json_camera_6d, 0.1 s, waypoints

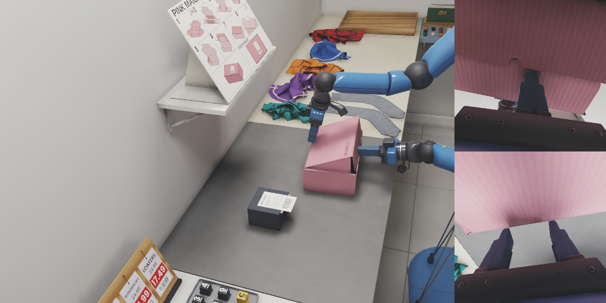R 326 -65 1741, -7 80 60, -30 55 -78, 58. L 482 -3 1650, -89 -2 46, -39 54 -74, 0. Base. Camera 1076, -9 -83 -56
{"right": {"position": [0.326, -0.065, 1.741], "rotation": [0.952, 0.235, -0.197, -0.298, 0.554, -0.777], "gripper": 0.058}, "left": {"position": [0.482, -0.003, 1.650], "rotation": [0.231, 0.839, 0.492, -0.395, 0.544, -0.741], "gripper": 0.000}, "base": [0.000, 0.000, 0.000]}

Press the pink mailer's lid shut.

{"right": {"position": [0.378, -0.072, 1.716], "rotation": [0.956, 0.196, -0.218, -0.291, 0.557, -0.778], "gripper": 0.050}, "left": {"position": [0.482, -0.004, 1.650], "rotation": [0.240, 0.839, 0.488, -0.387, 0.544, -0.744], "gripper": 0.000}, "base": [0.000, 0.000, 0.000]}
